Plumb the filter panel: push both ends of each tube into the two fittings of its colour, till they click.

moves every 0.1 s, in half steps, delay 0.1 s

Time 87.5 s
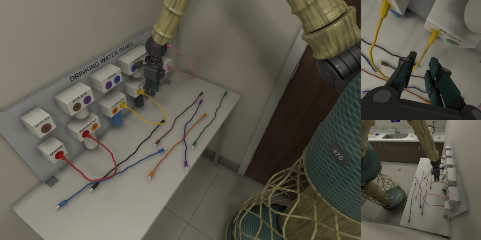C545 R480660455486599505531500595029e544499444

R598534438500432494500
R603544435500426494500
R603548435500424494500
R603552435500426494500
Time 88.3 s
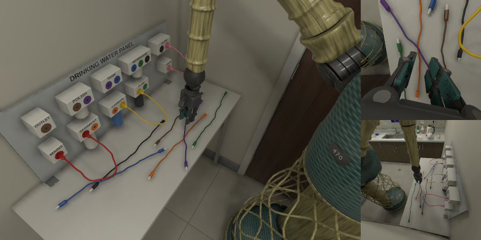C545 R522681429494600495432500573029e535501430

R555560462501458496500e421580356
R538552472500470498500e444576395
R522538485500482500500
R512526495500490500500
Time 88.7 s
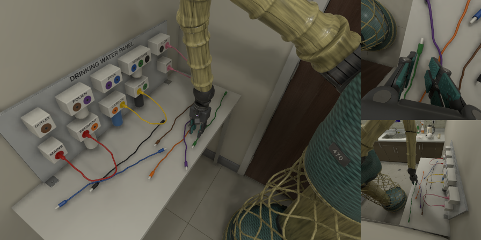C545 R533693422497600495414500551029e518518400

R503512497
R500504498500498500500
hold
hold
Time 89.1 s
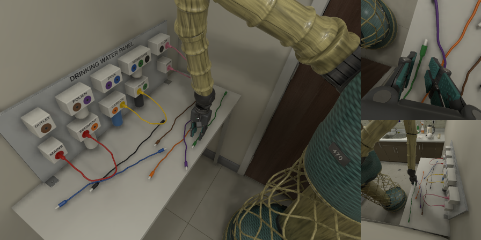C545 R534696421497600495412500548029e515523395

hold
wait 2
R500500502
hold
hold
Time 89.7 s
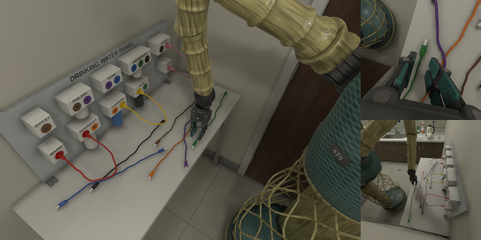C545 R533696421497600495412500548029e515523395

hold
R500528498500498500497
R500556498500496500500
R499558498
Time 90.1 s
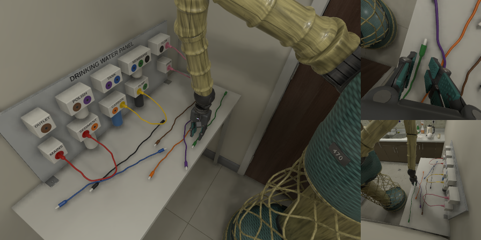C545 R534698421497600494412500547026e514526395

R499540498
R500518498
R502504499
hold
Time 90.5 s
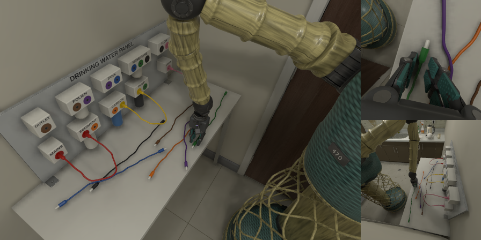C545 R533707421497600495411500546026e510536392

R500502500500500500474
hold
hold
hold
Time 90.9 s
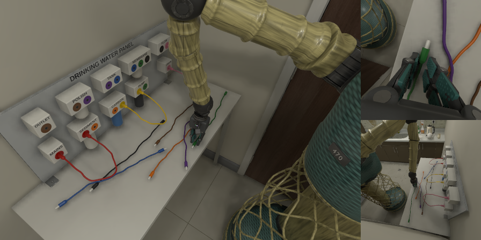C545 R533707421497600495411500546014e510536391

hold
hold
R500490502500504500500
R497476505500508500500
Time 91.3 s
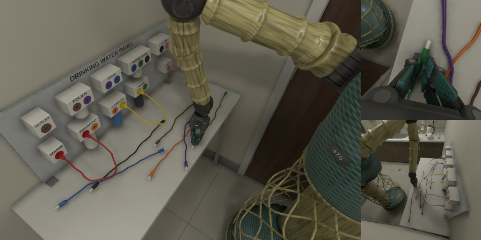C545 R533707421497600494411500546013e509536391

R489456512500520500500
R478440521500532500500
R466430535500546498500
R455426548500560498500
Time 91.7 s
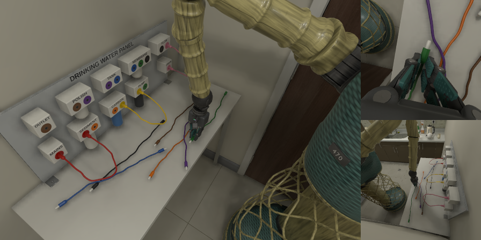C545 R531698424496600495419500559013e515524402

R441430561502572500500
R433438570502578500500
R426444572502580500500
R426450574502582500500
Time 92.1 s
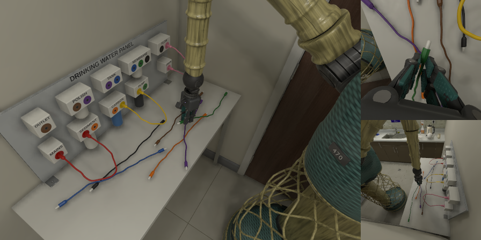C545 R519684436495600498458500591013e533506434

R421456575502582500500
R419460574502578500500
R418466570502568500500
R422474565501558502500
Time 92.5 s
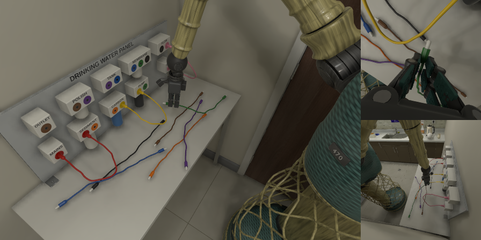C545 R502674453496600501518500598013e543502448

R433484553501544502500
R446490542501530502500
R463494526500518500500
R478498515500508500500
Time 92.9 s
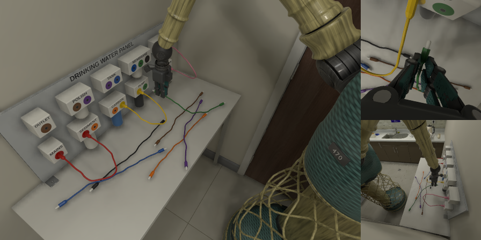C545 R487670465496600502551500586013e542505451

R490500506
hold
hold
hold
